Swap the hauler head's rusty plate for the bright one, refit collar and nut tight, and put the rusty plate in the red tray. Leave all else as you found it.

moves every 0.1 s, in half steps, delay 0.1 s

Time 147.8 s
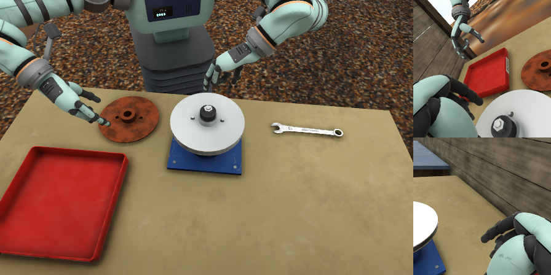C556 R448602336549583526548500412043t512501604i513578605m505537562e361584392 L512599355483598507586511550043t513499604i512423605m506463562e576587419

R577496540502508492500 L523498520508468507500
R577496540502508492500 L521498520506466508500
R577496540502506492500 L523498520506466508500
R575496540502506492500e539522464 L523498520506468506500
R576496538502508492500 L523498518506468506500
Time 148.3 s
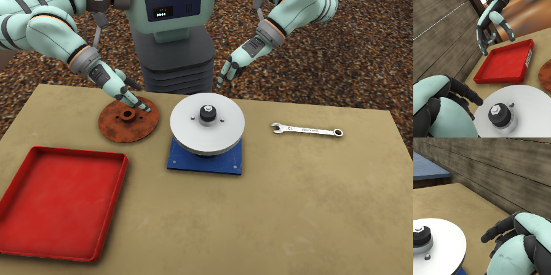C556 R470601347557578525541499409043t512501604i513578605m505537562e368587385 L518599360475597506565512575043t513499604i512423605m506463562e586586428

R575496539502508492500 L523500518506468506500
R575496539502508492500 L521500520506468506500
R575496539502508492500 L521498520506466506500
R575496539502508492500 L523496520506466506500
R575494539502506492500 L521498520506468506500
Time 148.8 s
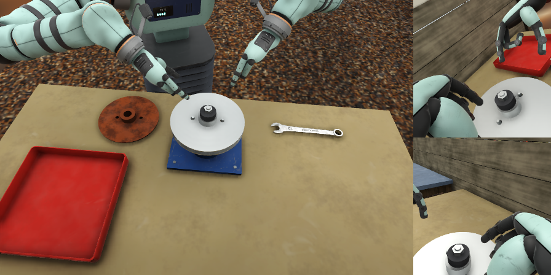C556 R491601357564574522534499406043t512501604i513578605m505537562e383590375 L524599365467594503537510592043t513499604i512423605m506463562e593583438

R575494539502506492500 L521498520506468506500
R574496537502508492500 L521498520506466508500
R574498539502508492500 L521498520506466506500
R570496538502508492500 L521498520508468507500
R554496528502508492500 L519498519506468506500
